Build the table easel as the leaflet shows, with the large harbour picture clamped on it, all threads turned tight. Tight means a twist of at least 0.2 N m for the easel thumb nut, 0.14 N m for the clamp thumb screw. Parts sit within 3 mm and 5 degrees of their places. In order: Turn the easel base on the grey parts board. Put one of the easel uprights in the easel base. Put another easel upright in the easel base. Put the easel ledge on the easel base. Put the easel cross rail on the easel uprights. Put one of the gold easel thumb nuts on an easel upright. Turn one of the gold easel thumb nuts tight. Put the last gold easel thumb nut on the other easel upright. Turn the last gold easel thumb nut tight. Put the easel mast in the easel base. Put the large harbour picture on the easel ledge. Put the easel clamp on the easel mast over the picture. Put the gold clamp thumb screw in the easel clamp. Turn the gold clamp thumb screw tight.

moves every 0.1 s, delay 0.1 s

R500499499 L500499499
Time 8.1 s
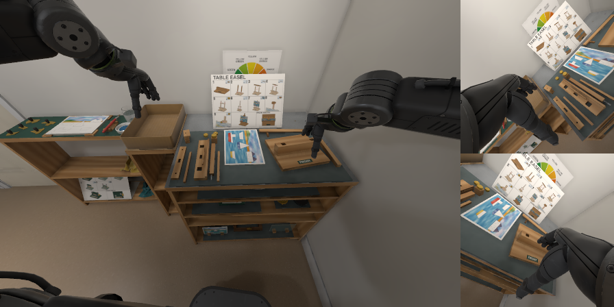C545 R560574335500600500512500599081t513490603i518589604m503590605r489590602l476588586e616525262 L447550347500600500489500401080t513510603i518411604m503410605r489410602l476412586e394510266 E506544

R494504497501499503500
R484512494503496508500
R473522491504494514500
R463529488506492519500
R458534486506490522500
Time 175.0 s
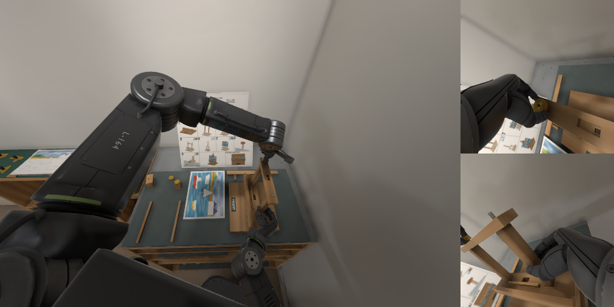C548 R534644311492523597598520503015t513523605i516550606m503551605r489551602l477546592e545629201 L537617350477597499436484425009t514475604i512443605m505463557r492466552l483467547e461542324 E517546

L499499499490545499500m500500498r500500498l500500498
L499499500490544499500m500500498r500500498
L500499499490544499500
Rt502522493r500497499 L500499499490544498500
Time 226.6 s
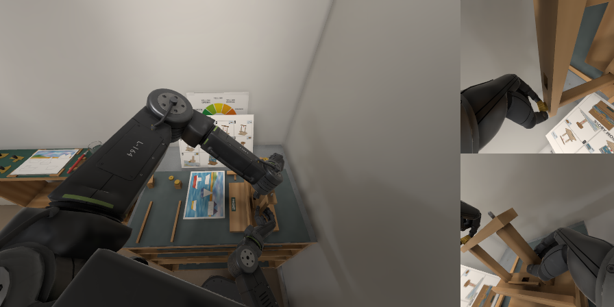C548 R532644312496524597598520499015t512524604i517551606m503552605r490552602l477548592e542629202 L538617349478547586403478487009t513477604i513446605m506463557r492466551l483467546e465549324 E517546

L496498499496520500500
L496498499495521500500t505462479m500500498r500500498l500500498
L496499499495521500500
L497499499496516500500t503464481i509541474m500500498r500499498l500499499
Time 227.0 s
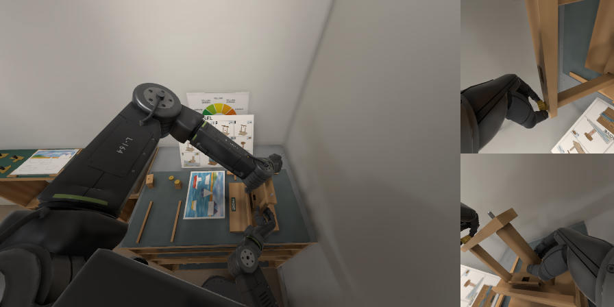C548 R533644312496524597598520499015t513525604i517552606m503552605r490552602l477548592e543629203 L538617349494550586403478506008t514475603i512444605m506463555r492466549l482467544e457546325 E517546

hold
hold
hold
hold
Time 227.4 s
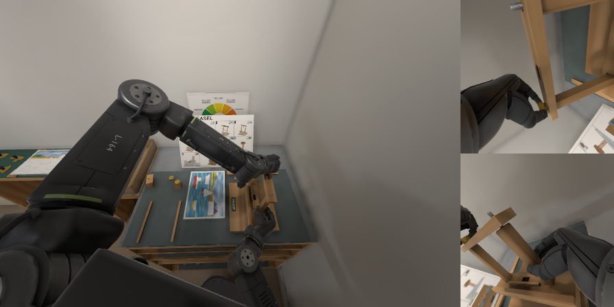C548 R533644312496524597598520499015t513525604i517552606m503552605r490552602l477548592e543629203 L538617349503553585404478517007t514474603i513446605m506463554r492466548l482466544e454546325 E517546

Lm500499499r500499499l500499499
Rt502521492m501494498r500497499 Lt502472488i506532484
L501500501501497500500t501490497i502512496m499500500l501500500
L501500501502494500500t500501500i500499500m500501501r500501501l500501501
Li500498500
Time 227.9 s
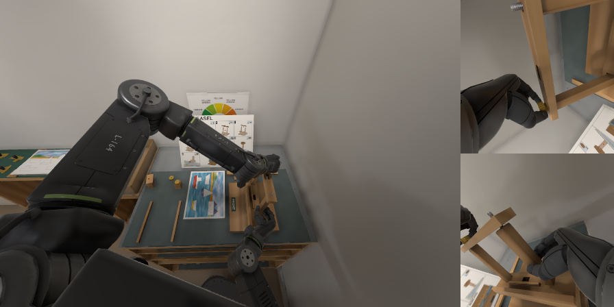C548 R533644312496524597598520499015t512525604i517552606m504553605r489553602l477548592e543629203 L538617349502552585404478515010t514476604i513445605m505463553r492465548l482466543e454546325 E517546

L500500500501496500500t500501500i500498500
L500500500t500501500i500498500
Lt500506500i500495500m500500501r500500501l500500501
Lt500509500i500492500m500500505r500501502l501501502
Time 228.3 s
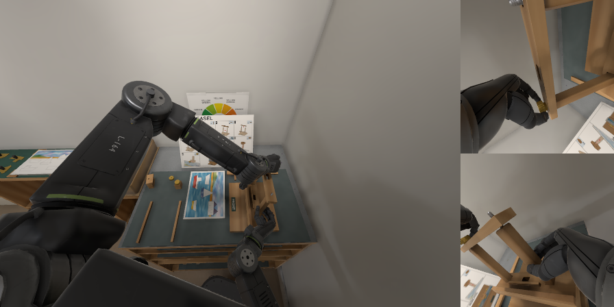C548 R533644312496524597598520499015t512525604i517552606m504553605r489553602l477548592e542629203 L538618349499551586403478512014t513479604i513441605m506463554r492466549l482466544e455546325 E517546

Lt499508500i500494500r500500505l501501504
Lt499501501i500501500m499500505r500500504
L500499499t500497501m499500504r500500503l500500503
L501499500i500502500m500500504r500500503l500500503
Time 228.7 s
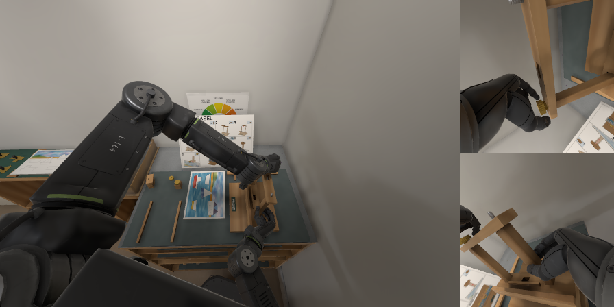C548 R533644312496524597598520499015t512525604i517552606m504553605r489553602l477548592e542629203 L538618349499551586403478512020t513484604i513438605m505463560r492466553l482467548e455547325 E517546

Lt500495500i500504500
Lt500495500i500504500m500500501
Lt500495500i500504500
Lt500495500i500504500
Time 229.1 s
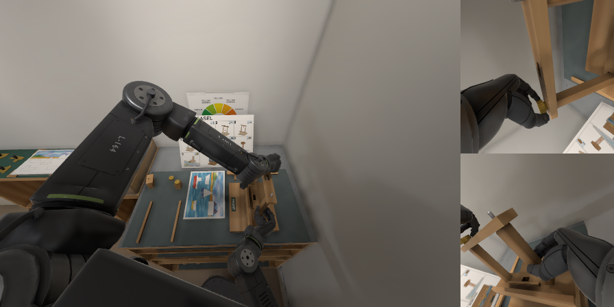C548 R533644312496524597598520499015t512525604i517552606m504553605r489553602l477548592e542629203 L538617349499551586403478512013t513479605i513442605m505464562r492466556l482467550e456547325 E517546

Lt500501500i500504500
L500500499t500498500i500501500
Lt501482494i502515495m500500499r500500499l500500499
Lt503466486i505529487m500500497r500500497l500500498
Lt505458477i507537478l501500498
L500499498500501500500t506460478m500500497l501500498
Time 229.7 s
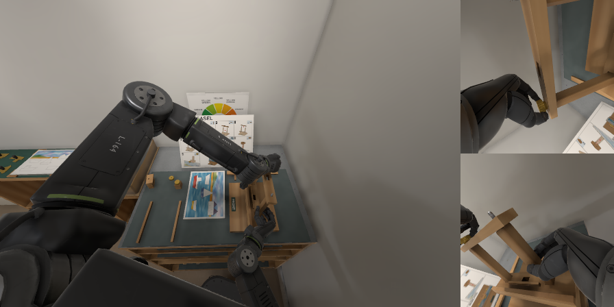C548 R533644312496524597598520499015t512525604i517552606m504553605r489553602l477548592e543629202 L538618350499551586403478512009t512476604i513445605m505463560r492466554l482467549e456547325 E517546

L499499498499506500500i508537478m500500497r500500498l501500498
L498499497498511500500r500500498l500500498e489493499
L498499498496516500500t506461478m500500497r500500498l500500498
L498499498496518500500r499500498l500500498
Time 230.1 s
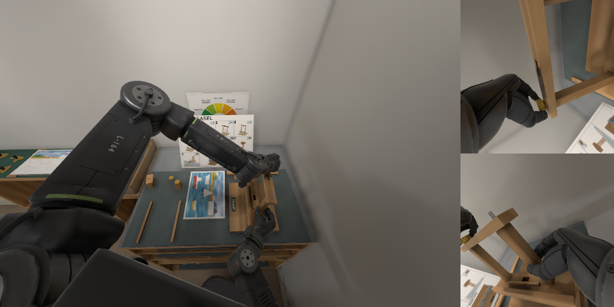C548 R533643311496524597598520499015t512525604i517552606m504553605r489553602l477548592e542629202 L538617350504552585404478518008t513475604i513445605m505463557r492466551l483467547e453545325 E517546

L498498498495519500500
L498499498496519500500i508538477m500500498r500500498l500499498
L498499497496514500500
L499499497498509500500
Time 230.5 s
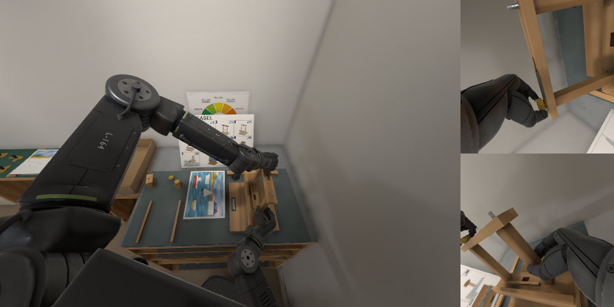C548 R533643311496524597598520499015t512525604i517552606m504553605r489553602l477548592e543629202 L538617350520556581409479537008t514474604i512444605m505463554r492466549l482467544e448543324 E517546

Lt504463479m500499499r500499499l500499499
hold
hold
Lt503464480i508540476r499499499l500499499
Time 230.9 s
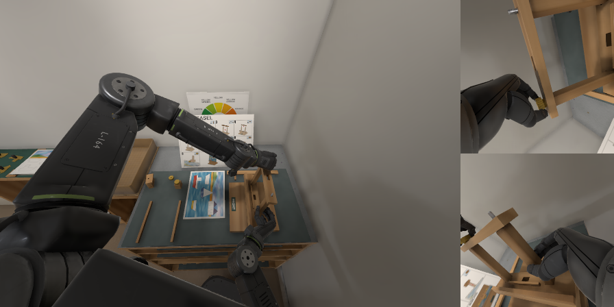C548 R533643311496524597598520499015t512525604i517552606m504553605r489553602l477548592e542629202 L538617350523557579411480541008t514474603i512443605m505462553r492465547l482465543e447542324 E517546

L500499495499502500500
L500499496498507500500
L499499496497512499500
hold
L499499497498508499500
Rt501520493i500485494 L500500497499504500500
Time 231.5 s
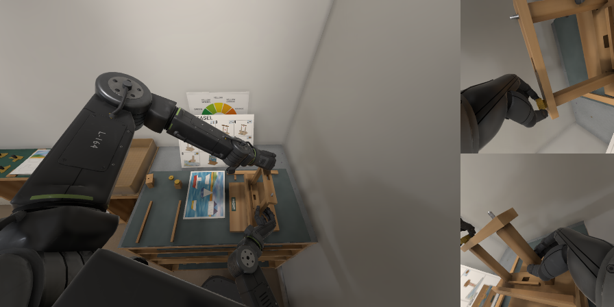C548 R533643311496524597598520499015t512525604i517552606m504553605r489553602l477548592e543629202 L538617350531558575415481549008t514474604i513443605m505462553r491465547l482465543e445542324 E517546

hold
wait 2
Lt501480492i504523491
Lt501500500i500501500
Lt500501500i500499500
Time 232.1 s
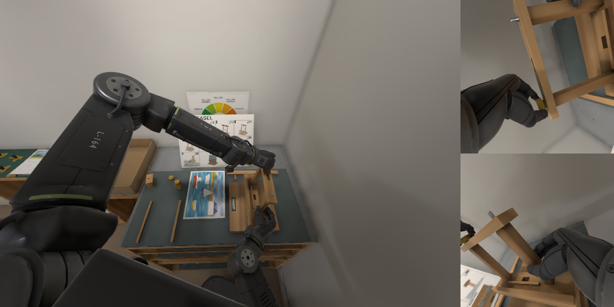C548 R533643311496524597598520499015t512525604i518552606m504553605r489553602l477548592e542629202 L538617350532559574416481551009t514475604i514443605m505462553r491465547l482465543e445542324 E517546

L500500498t500501500i499498500
Li500498500
Lt500501500i499497500
Lt500509500i500492500m500501503r500500502l500501503
Lt499515500i500489500m500500505r500501503
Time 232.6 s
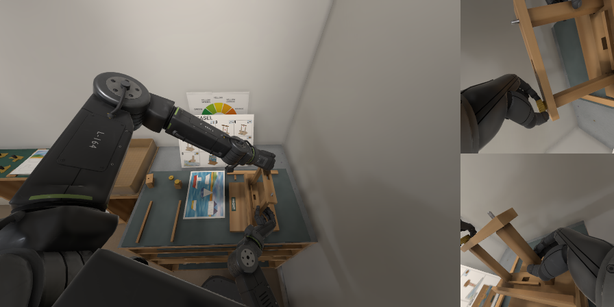C548 R533643312496524597598520499015t512525604i518551606m504552605r489553602l477548592e542629202 L538617349532559574416481551015t514479604i513439606m505462553r491465547l482465543e445542324 E517546

Lt499513500i500493500m500500505r500501506l501502505
L500499499t499506500m500500505l500500503
Lt499500500m500501504r500500504l500500502
Ll500500501
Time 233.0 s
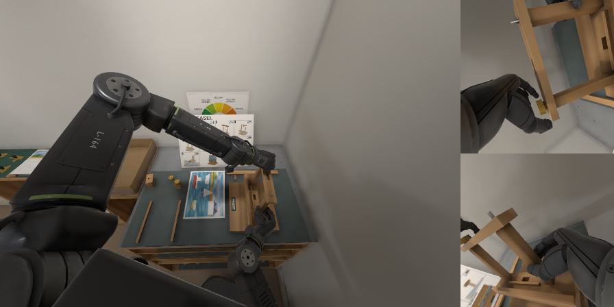C548 R533643312496524597598520499015t512525604i518551606m504552605r489553602l477548592e542629202 L538617350532559574416481551032t513492604i513431606m505463560r491466553l482466548e445542324 E517546

Lt500499500m500500502r500500502l500500501
hold
L500493496l501500501
L499481491
L494474488499498499500
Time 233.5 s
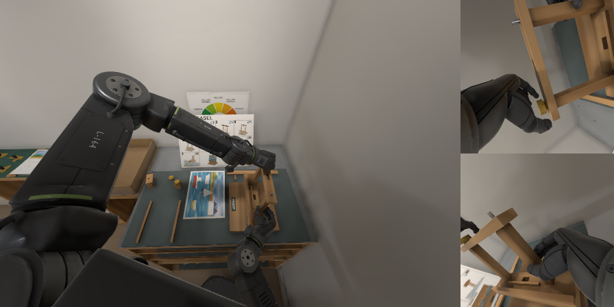C548 R533643312496524597598520499015t512525604i518551606m504552605r489553602l477548592e542629202 L538615349532559574416481551030t513490604i513431606m505463562r491466555l482466549e445540324 E517546

L486475488497494498500l500501501
L475486493494489497500
L464501500492484495500
L456513505490481494500
